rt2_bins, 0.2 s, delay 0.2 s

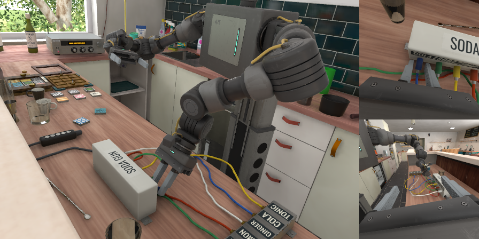R 471 -125 276, -12 99 -7, 97 13 21, 110. L 544 352 51, 56 14 -82, 24 -97 0, 29. Camera 775 854 526, -44 -79 -43, -89 45 9

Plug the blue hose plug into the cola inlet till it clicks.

0 128 128 128 128 128 128 0 118 125 148 128 128 128 158
